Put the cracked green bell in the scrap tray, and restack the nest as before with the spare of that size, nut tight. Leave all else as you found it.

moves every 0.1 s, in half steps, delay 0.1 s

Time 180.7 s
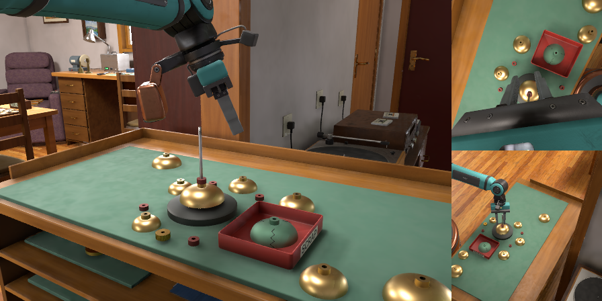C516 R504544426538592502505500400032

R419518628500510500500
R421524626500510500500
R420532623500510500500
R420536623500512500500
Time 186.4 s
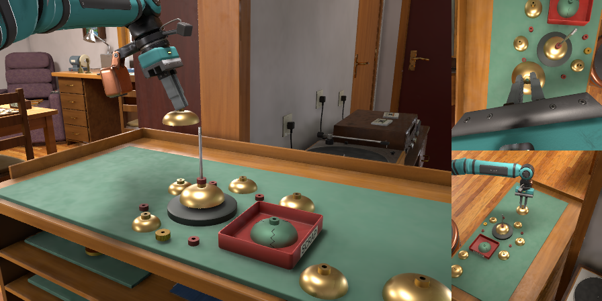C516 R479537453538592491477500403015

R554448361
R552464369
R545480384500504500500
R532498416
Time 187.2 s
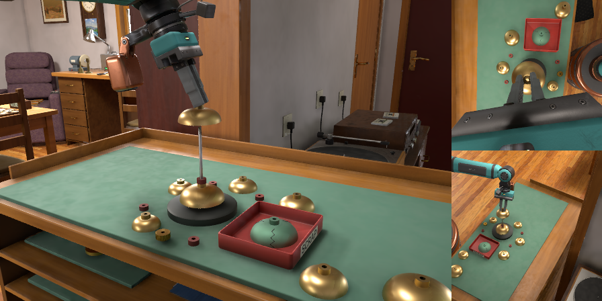C516 R489533426538592490474500404015

hold
hold
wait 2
R500518497
R500538497
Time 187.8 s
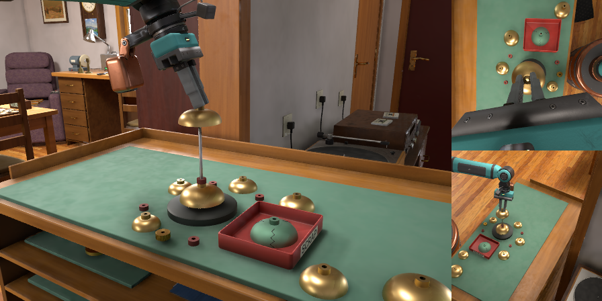C516 R489534425537592490474500404015

R500560497
R500570497
R498578499
R498580499
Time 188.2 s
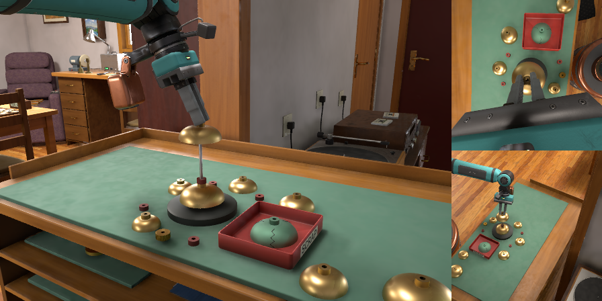C516 R489544425538592490474500404015

R498582499
R500580497
R500578497
R500574497
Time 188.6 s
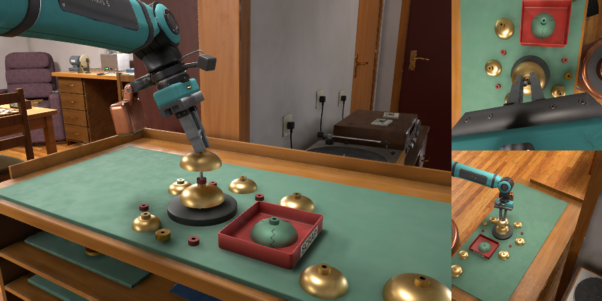C516 R489556426538592490474500404015

R498562499
R498548496
R498528496
hold
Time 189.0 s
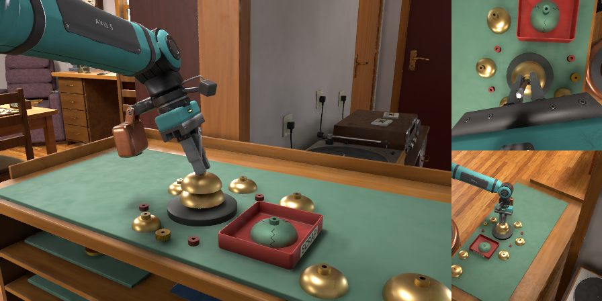C516 R489567425538592490474500404015

hold
hold
R500498497500500500500
hold
hold
hold
R500496497
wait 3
R500496497500500500517
R500498497
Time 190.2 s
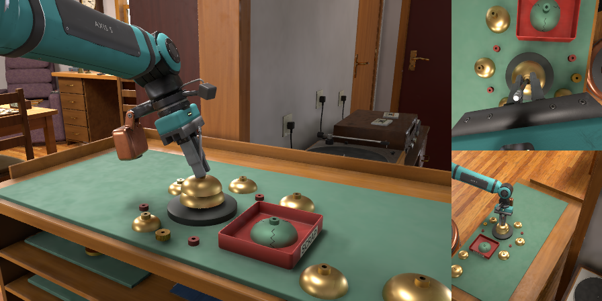C516 R489567425538592490474500403023

hold
hold
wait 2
R500476500
R500452500
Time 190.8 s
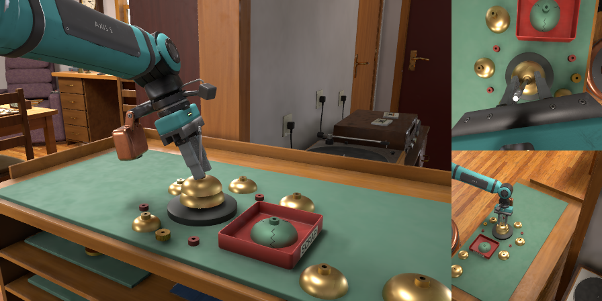C516 R489567425538592490474500403032

R500420500
R500394497
R500380497
R499376494
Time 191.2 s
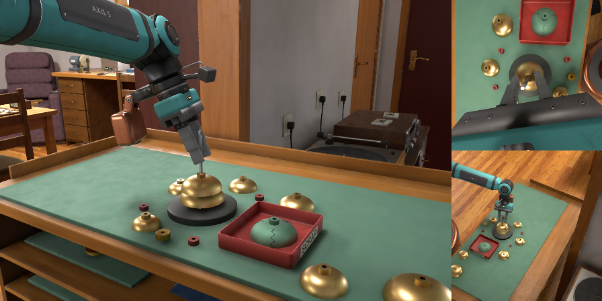C516 R489555426538592490474500403032

R500392484500498500500
R499416466500494500500
R498456436500490500500
R495496411500486500500
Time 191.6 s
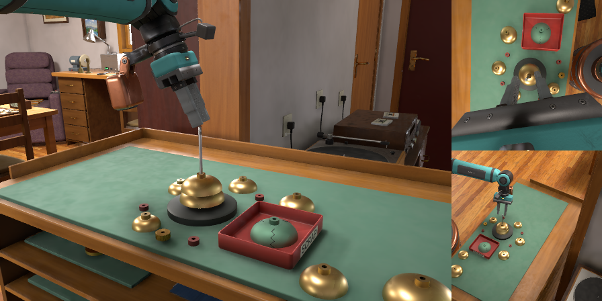C516 R489539423538592491476500403032

R494534397500484500500
R493564394500482500500
R494586403500482500500
R493600410500482500500
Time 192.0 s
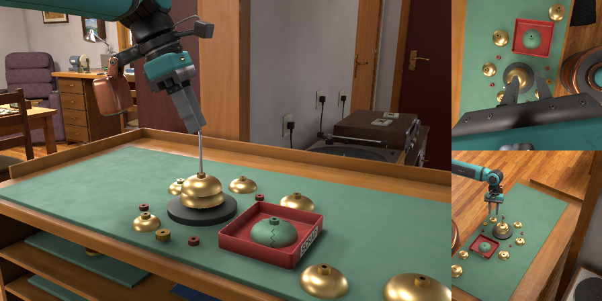C516 R488544408538592494484500401032

R495610424500482500500
R495616437500482500500
R497610453500484500500
R495598468500488500500
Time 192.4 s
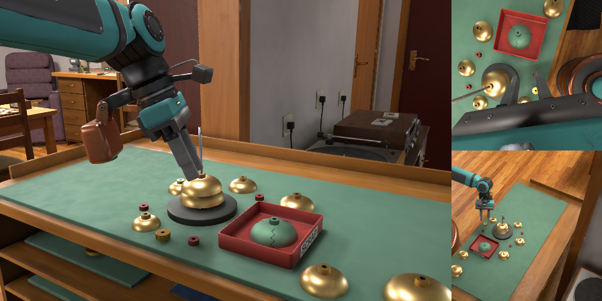C516 R487562396539592498494500400032

R497572482499492502500
R498550490499494502500
R498528496
hold
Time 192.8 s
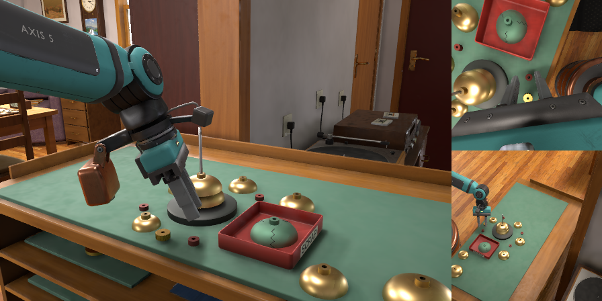C516 R487573393539592499499500400032

hold
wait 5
R498500499
hold
hold
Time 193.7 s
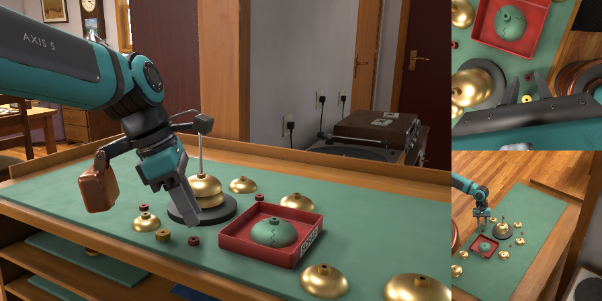C516 R487575393539592500500500400032

hold
hold
R501518498
R501538498
R501552498
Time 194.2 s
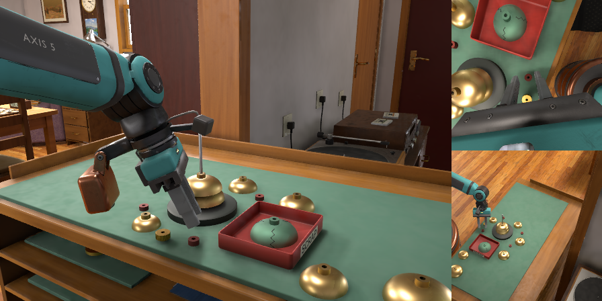C516 R487576393539592500500500400032

R498552499
R498536499
hold
hold
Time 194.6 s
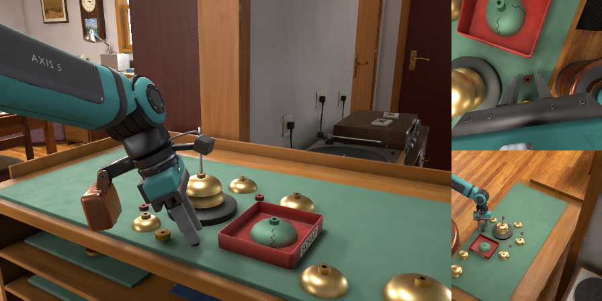C516 R487584394539592499500500400032

hold
hold
R500498497500500500468
hold
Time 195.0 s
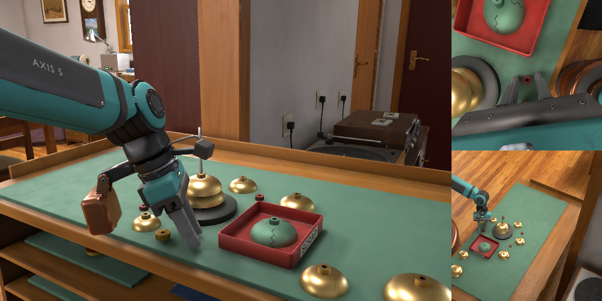C516 R487584393539592500500500400022

hold
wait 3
R498488499
R498474499
R499444502501504498500
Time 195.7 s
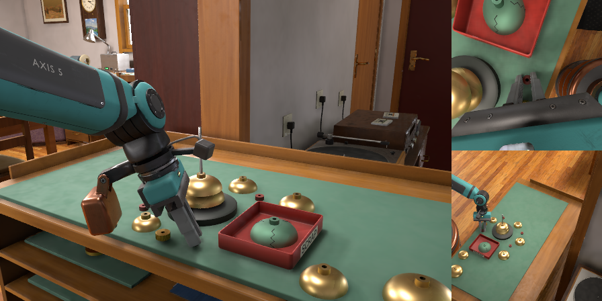C516 R487584393539592499500500400017

R501416506501508498500
R501392514500512500500
R501378524500514500500
R501374537500516500500
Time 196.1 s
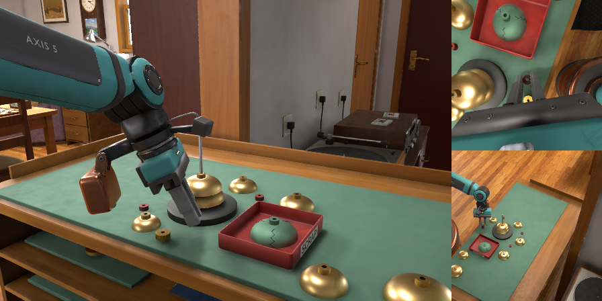C516 R487571395539592498495500400017

R502376548500518500500
R502384564500518500500
R504392578500518500500
R505406592500518500500
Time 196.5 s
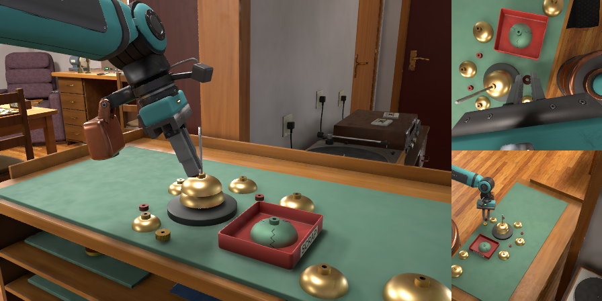C516 R487552403538592495486500401017

R507420599500518500500
R506440597500516497500
R505460589500512497500
R503480567501508498500
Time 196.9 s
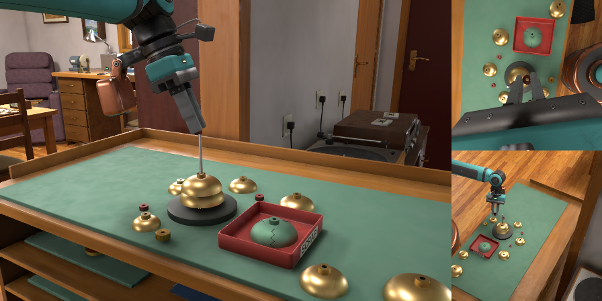C516 R489540418537592491477500403017

R503496544
R501502521500502500500
R501502508500502500500
hold
